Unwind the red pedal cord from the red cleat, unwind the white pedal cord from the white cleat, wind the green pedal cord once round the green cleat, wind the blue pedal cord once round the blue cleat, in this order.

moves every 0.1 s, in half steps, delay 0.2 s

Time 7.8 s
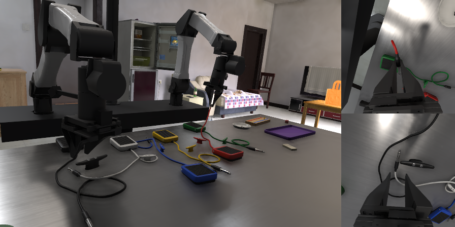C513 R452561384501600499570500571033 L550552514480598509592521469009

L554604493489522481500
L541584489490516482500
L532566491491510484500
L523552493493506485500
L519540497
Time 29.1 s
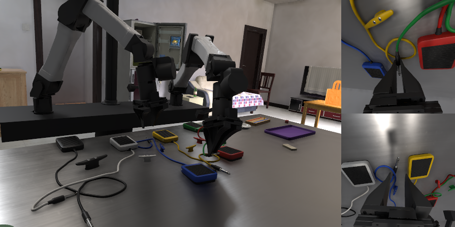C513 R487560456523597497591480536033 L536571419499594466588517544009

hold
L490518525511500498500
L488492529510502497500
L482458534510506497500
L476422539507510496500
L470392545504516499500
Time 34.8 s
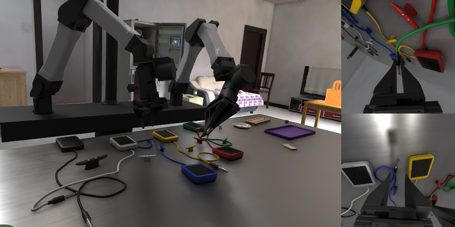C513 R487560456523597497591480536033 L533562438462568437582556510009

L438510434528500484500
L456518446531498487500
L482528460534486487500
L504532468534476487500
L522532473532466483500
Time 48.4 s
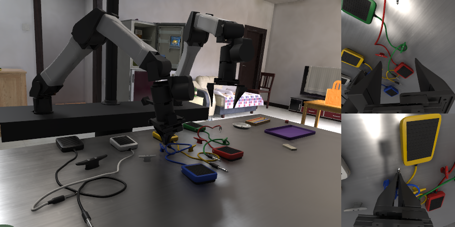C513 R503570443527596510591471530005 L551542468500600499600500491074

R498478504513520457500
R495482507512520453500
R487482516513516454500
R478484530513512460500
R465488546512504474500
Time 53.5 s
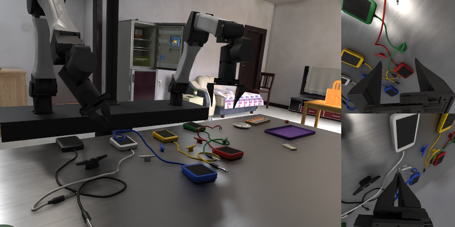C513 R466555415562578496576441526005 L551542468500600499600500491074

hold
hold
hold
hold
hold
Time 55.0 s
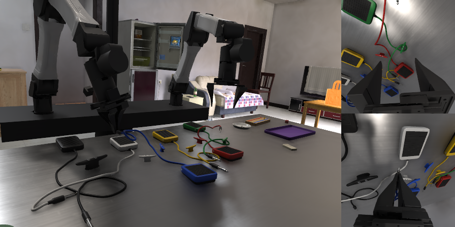C513 R466556422538592497582467547005 L551542469500600499600500491074

R461512581490486562500
R461516584490486562500
R462520588490486564500
R466520590488486563500
R474518589484486561500
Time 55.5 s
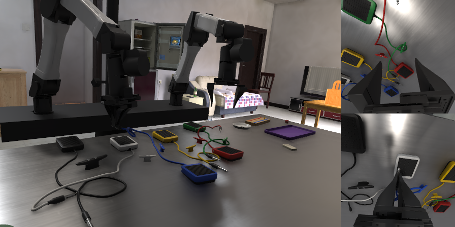C513 R463557435515599495583490556005 L551542469500600499600500491074

R484520588482488558500
R498526589479492550500
R514532593477496541500
R529534601484504527500
R542532607489512515500
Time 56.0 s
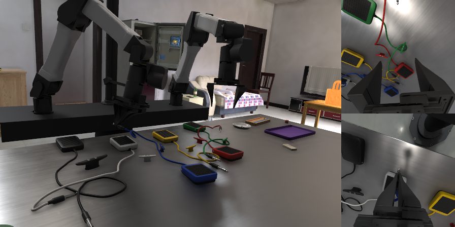C513 R460561453484598488573520565005 L551542469500600499600500491074

R551524599495518504500
R553514586500522497500
R542506564505522496500
hold
hold
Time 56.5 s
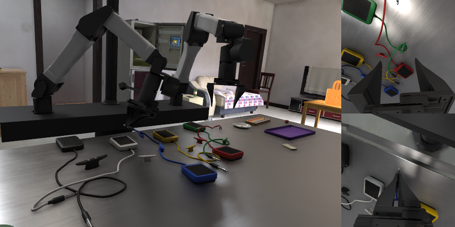C513 R467566470476595482571530564005 L551542469500600499600500491074

hold
R498504510
R499504508501504504500
hold
R512496505503510495500 L512488511500512500500
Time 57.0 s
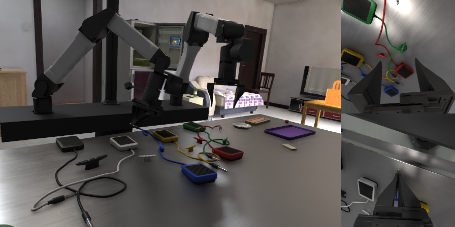C513 R470566474477596485576527560005 L551542469500600499600500491074

R528486502505518485500 L526486515500528500500
R538482504509528477500 L538484517498542501500
R545480506509536471500 L550484518494552505500
R553476507510542465500 L554482517491560511500
R556472510508546464500 L554480517486564515500
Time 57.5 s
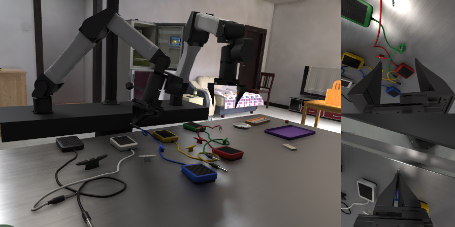C513 R471566475478597487579525556005 L553542469500600500599500483074

R559470513510548462500 L550480515483566517500
R561472516510548462500 L547482512482568518500
R564472516510548462500 L543482513479570518500
R567470516511550461500 L542484512476570518500
R573468514511548461500 L540484513474570519500
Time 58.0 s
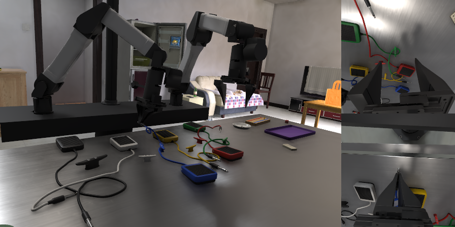C513 R478563476491599494592510539005 L563541471493600495590504456074

R577466516511548461500 L539484511473570518500
R587460518512546458500 L537482513472568516500
R599456520512546455500 L536482511471568515500
R614460518509542455500 L525482508474558512500
R628466517506540455500 L515480503478544508500
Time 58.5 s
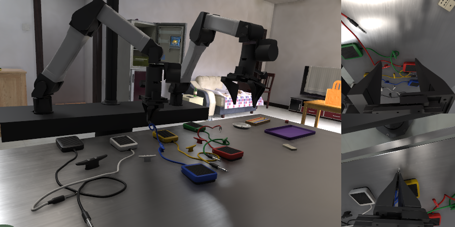C513 R487561478506600499598494517005 L571541474482598488571505430074

R638468516503528455500 L504480499
R648466518503512455500
R648472515504496462500
R633486507503484473500
R612496498504478483500
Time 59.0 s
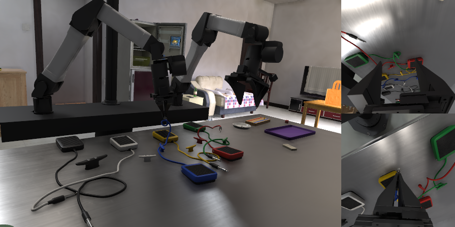C513 R503556480526597499597474501005 L574541475475596484556501417074

R597500496504474489500
R568502497505476493500
R538504499503480497500
hold
hold
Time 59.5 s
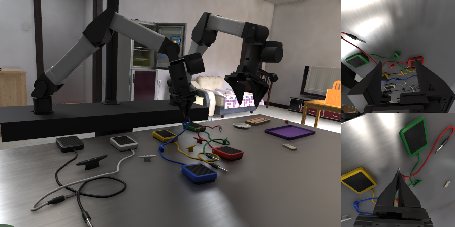C513 R522554480537593502593463509005 L574541475475595484555501416074

hold
hold
hold
R523502499503494495500
R539502493502490487500
R558506482504488483500
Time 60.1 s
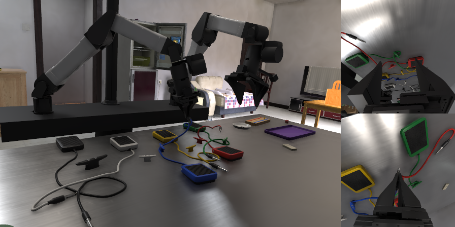C513 R522554480536593504593464512005 L574541475475595484555501416074

R569510467506486479500
R578510446507496478500
R578510428510508478500
R570506410506522479500
R557506395503534485500
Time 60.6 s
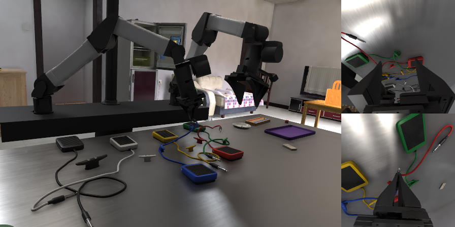C513 R526555478538592505591461514005 L574541475475595484555501416074

R535512391502540493500
R515520392504540499500
R496526398507530505500
R477532406511518509500
R454542416515504514500
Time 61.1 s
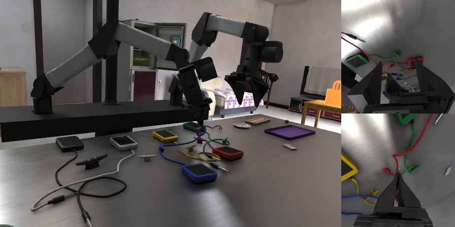C513 R534556462544590502590456501005 L574541475475595484555501416074

R433550428518494518500 L497482500
R425534443516486515500
R427514458512480511500
R436510478
R452502496
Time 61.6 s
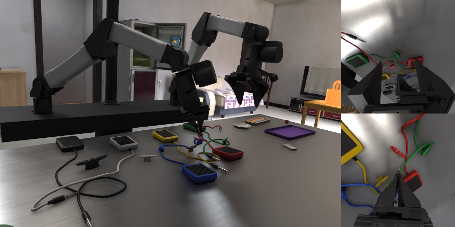C513 R530559446542591503591459492005 L574541475475595484555501416074

hold
hold
hold
R487478503502494493500
R482480497502492487500
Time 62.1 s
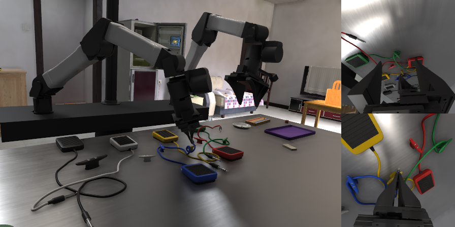C513 R523563442537592508593463496005 L574541475475595484555501416074

R462478496504484480500
R447470493508476472500
R431464488513468473500
R426462487519460473500
R434466485522454476500
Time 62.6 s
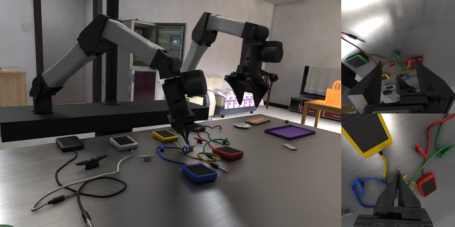C513 R518564442538592512593462499005 L574541475475595484555501416074

R446476486523448478500
R444484490525446483500
R438488490529446488500
R430496483529448491500
R415506481530452495500
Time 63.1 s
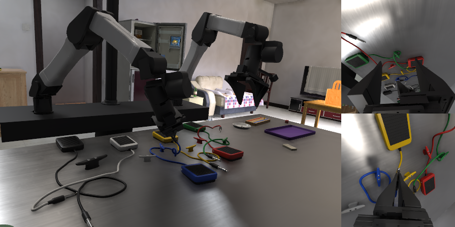C513 R507561438543586528588453511005 L574541475475595484555501416074

R398504482527458495500
R391494481523464493500
R399490481519470489500
R412490484514476488500
R434494494511482488500
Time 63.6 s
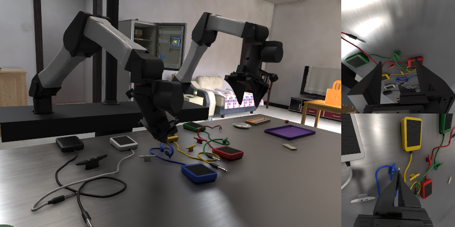C513 R497560432538580546582448524005 L574541475475595484555501416074

R454496502
hold
hold
hold
R496494514498500501500
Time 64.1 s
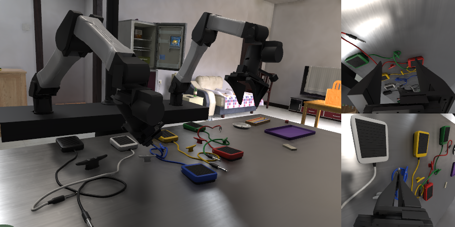C513 R486561428537576553577443528005 L574541475475595484555501416074

R498502523492502507500
R499508538491502511500
R498508549488500513500
R499506557486498515500
R495504562486498515500
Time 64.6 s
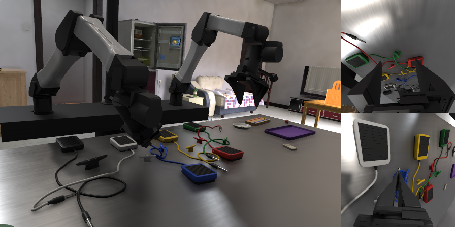C513 R485562431536576554577443529005 L574541475475595484555501416074

R487502559487500516500
R481498551490502516500
R483494536
hold
R495490507493504504500
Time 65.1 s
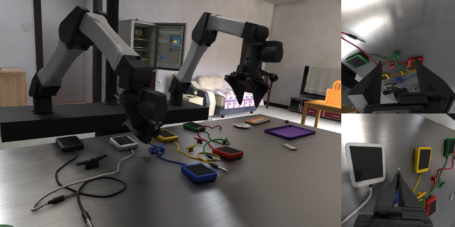C513 R484564441529580552580450532005 L574541475475595484555501416074

hold
R500492500
hold
hold
hold
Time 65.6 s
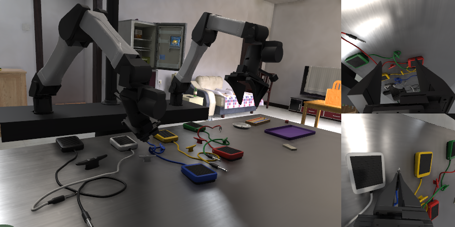C513 R482564444526582550583454532005 L574541475475595484555501416074

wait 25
R497486503492502497500
R493482504485504495500
R479472503476506494500
R466462497467508492500
R456456480457504490500
R446458462451498489500
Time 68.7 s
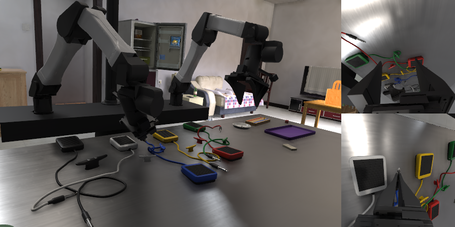C513 R481564444527583549583455532005 L574541475475595484555501416074

R438466450454492495500
R431478441456486504500
R430484431458482510500
R431488423459480511500
R423498429463478516500
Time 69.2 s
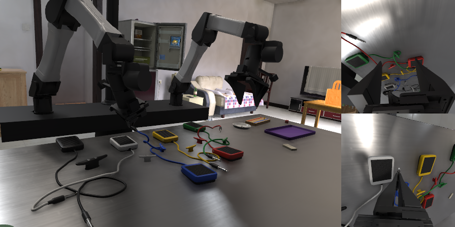C513 R473557441531590530580458543005 L574541475475595484555501416074

R420508434466476519500
R427524439467476520500
R437538446469478519500
R449538459
R461530470482488513500
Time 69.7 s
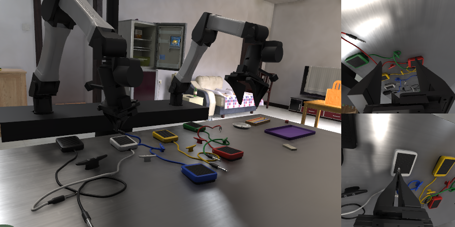C513 R464559430524596517577471556005 L574541475475595484555501416074

hold
R480514477
hold
hold
hold
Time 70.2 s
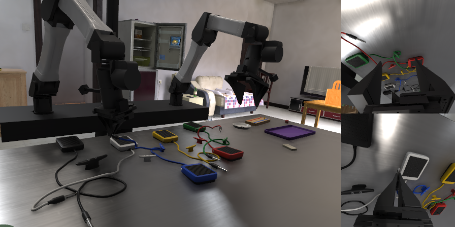C513 R461562427519598511575478563005 L574541475475595484555501416074

R469500498499494508500
R456492504501486510500
R440488501500480513500
R425486499500476516500
R417484492496474514500
R414482487491476511500
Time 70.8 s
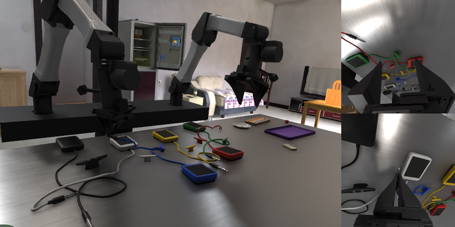C513 R460562426518598511573479565005 L574541475475595484555501416074

R418484481487478509500
R425490480482486507500
R447502493482500510500
R468516509484518512500
R486534523487528516500
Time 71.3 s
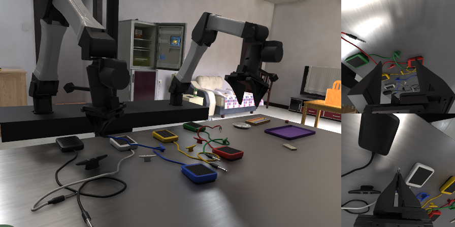C513 R450561425515598511565482574005 L574541475475595484555501416074

R496550532489534520500
R499560530490536522500
R500566521489532520500
R496570511489528520500
R494570505490520519500
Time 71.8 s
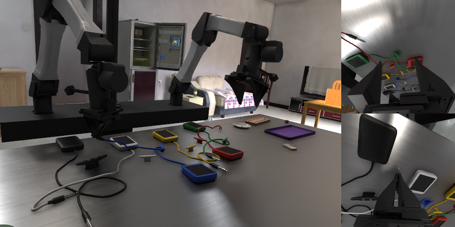C513 R449565429511599506571488570005 L574541475475595484555501416074

R490556501
hold
hold
hold
R489516499497504508521
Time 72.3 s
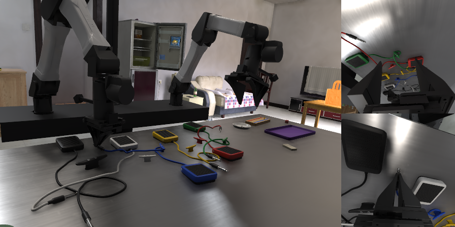C513 R450573431505600501578495563005 L574541475475595484555501416074

hold
hold
R491516502
R493512504
R495492504
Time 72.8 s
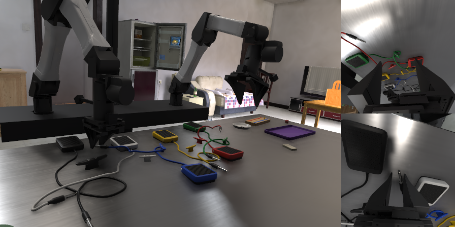C513 R449573430504600499579497562026 L574541475475595484555501416074

R495464504501504504500
R498430504
R500394506501506504517
R501360504498506501500
R494336508497508500528
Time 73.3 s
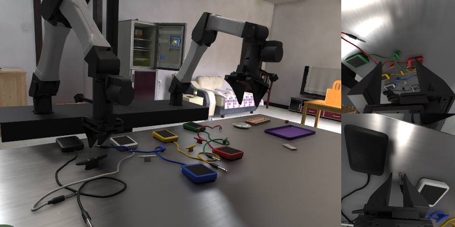C513 R448572431501600501579499561027 L574541475475595484555501416074

R479330518
R461334528502508506511
R453356535
R453382535
R461416528
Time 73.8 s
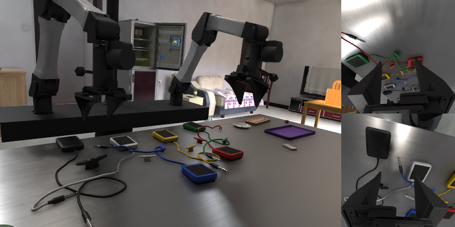C513 R449548431505600498581497559075 L574541475475595484555501416074

hold
hold
R488478508
hold
hold
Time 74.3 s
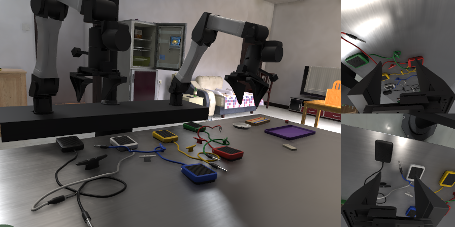C513 R444538434500600501582499558075 L574541475475595484555501416074

hold
hold
hold
hold
hold
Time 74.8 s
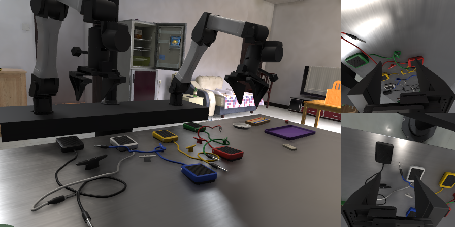C513 R443537435499600502582499558075 L574541475475595484555501416074

hold
hold
hold
